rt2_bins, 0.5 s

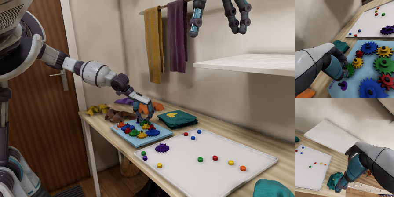R 566 -352 525, 0 0 -100, 100 0 0, 119, tips 21 -14 152, 30 130 154, 6 130 155. L 579 311 64, 3 0 -100, -91 42 -3, 19, tips 21 -39 153, 34 -78 154, 9 -79 154. Camera 165 -845 518, 35 90 -26, 92 -38 -8

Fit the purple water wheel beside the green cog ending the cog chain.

0 128 128 128 128 128 128 0 128 128 128 128 128 128 128 128 128 122 70 148 128 128 102 193 128 130 128 128 126 128 128 126 128
